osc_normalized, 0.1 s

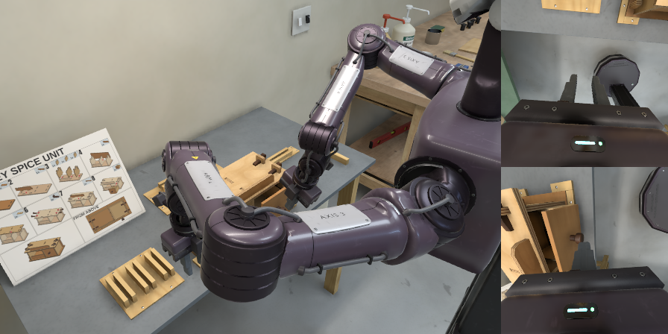R 441 -39 117, 34 -7 -94, -92 17 -34, 0. L 465 341 210, 0 0 -100, -19 -98 0, 26. Base. Camera 27 726 901, 47 -65 -60, -81 -58 -1

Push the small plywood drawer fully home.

[0.010, 0.001, -0.067, -0.014, -0.076, -0.001, 1.00, 0.002, 0.000, -0.001, 0.000, 0.000, 0.000, 0.53, 0.000, 0.000, 0.000]
